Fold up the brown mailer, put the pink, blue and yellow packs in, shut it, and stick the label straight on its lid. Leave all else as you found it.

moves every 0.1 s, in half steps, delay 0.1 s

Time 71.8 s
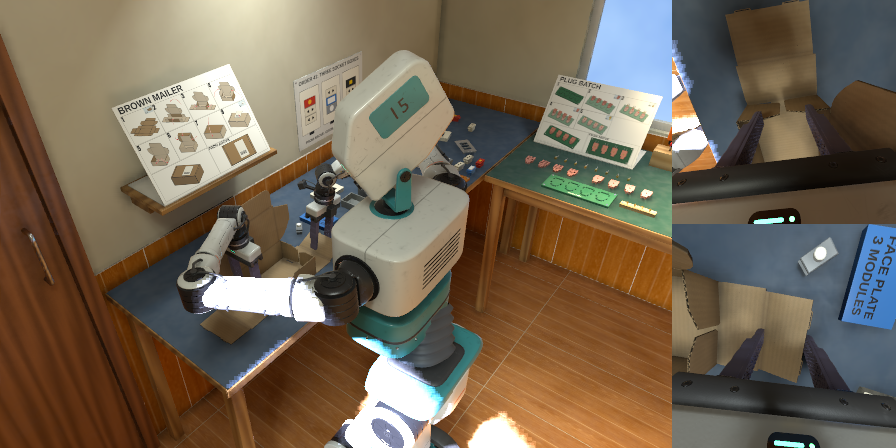C536 R474785619488599498560509580063e551692630 L423774553504600508420498560067e414703474

R478474477491500505500e498488499
R475484474491500505500
R472504469492500502500
R470524463492498500500
R471536467491498499500
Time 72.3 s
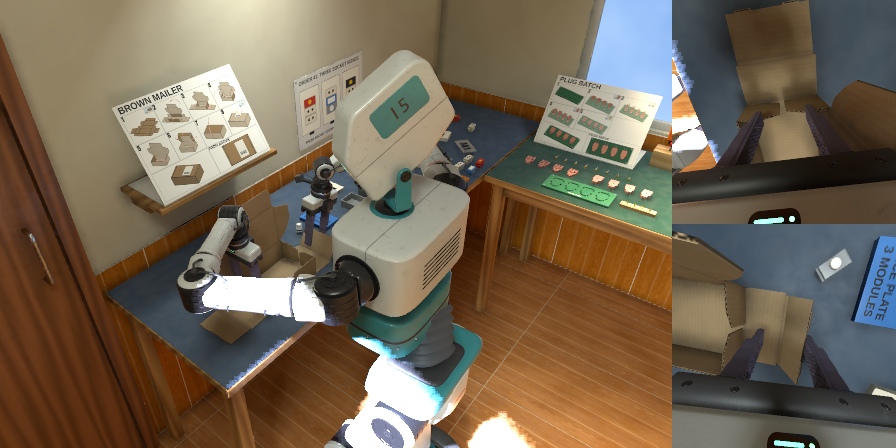C536 R468780613484598492560516579063e548691629 L423774553504600508420498560067e414703474

R476534476492500500500
R482508482489500505500
R486482488484498509500
R481458485483498512500
R477454480485500511500
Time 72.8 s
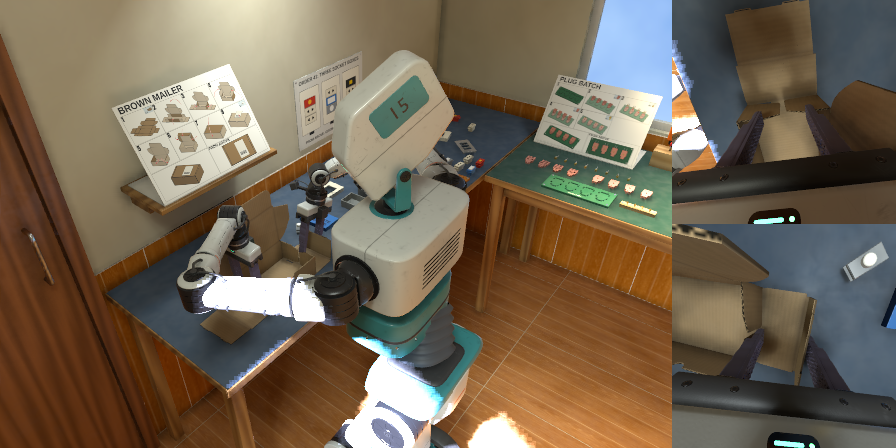C536 R465782607482597484559524577063e547693629 L423774553504600508420498560067e414703474

R473458475486500510500
R470462471488500510500
R467470468e489488497
R466478464497500503500e477486494
R463486461500500500500e468484491
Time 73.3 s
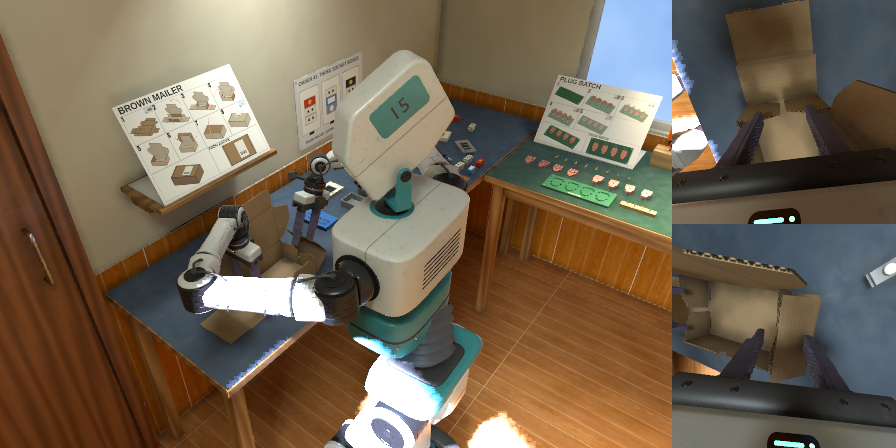C536 R459770600475593474556536574062e547690629 L423774553504600508420498560067e414703474

R463494461502500499500
R466500462505500496500
R466506464507500496500
R469514468506500494500
R473522473508500493500
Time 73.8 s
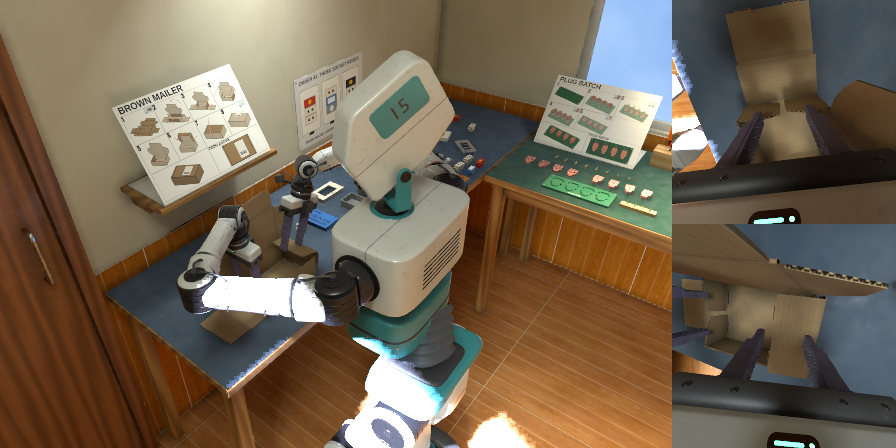C536 R451767589478595479557531576062e534687624 L423774553504600508420498560067e414704474

R480536483512500490500
R483546486509500489500
R489552493505498488500
R496552501502498487500
R497548505505498488500
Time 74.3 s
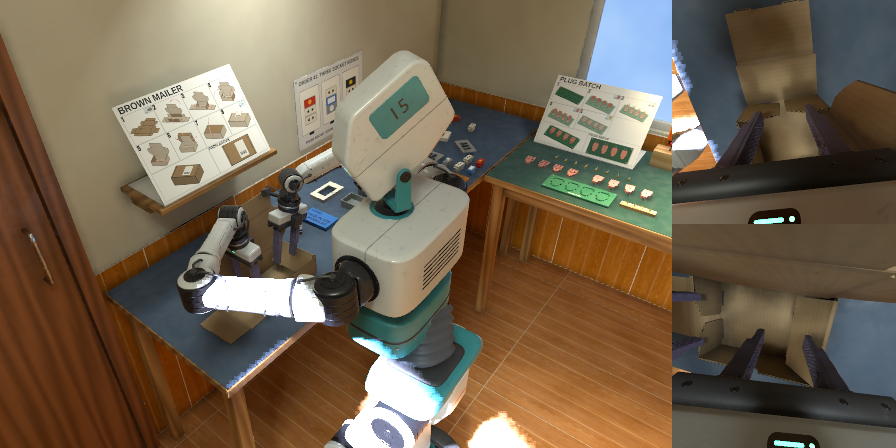C536 R447776585488598487559518579062e521689618 L423774553504600508420498560067e414704474

R500544506510500491500
R504532513517500488500
R510520520520500483500
R511508524519500486500e475486478
R512502526515500489500e485484486
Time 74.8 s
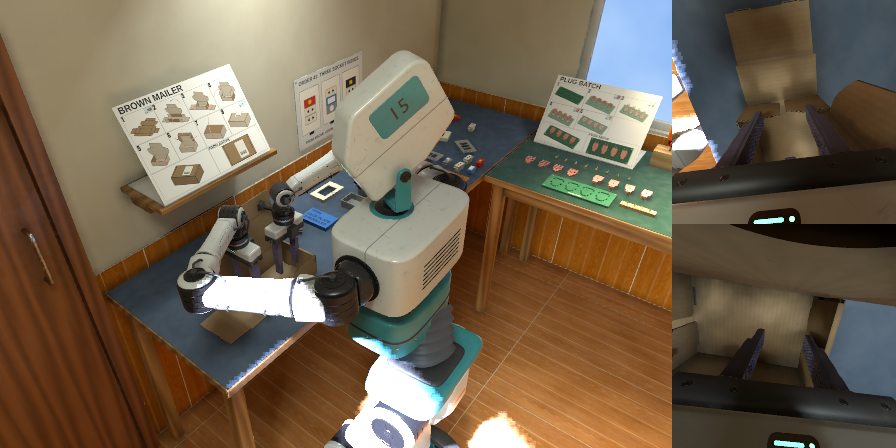C536 R449783586499600498560502580061e515690613 L423774553504600508420498560067e414704474

R512500526510502493500e494488494
R509502524505502494500
R506510519
R507522517
R507528515
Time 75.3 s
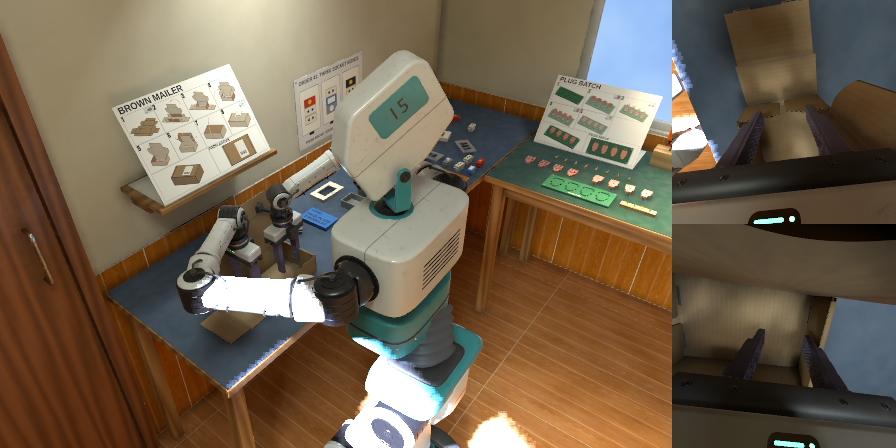C536 R450783588503600504560495580060e512689611 L423774554504600508420498560067e414704474

R507536515
R507536515
R507532515499500498500
R504524511
R500516506496500501500
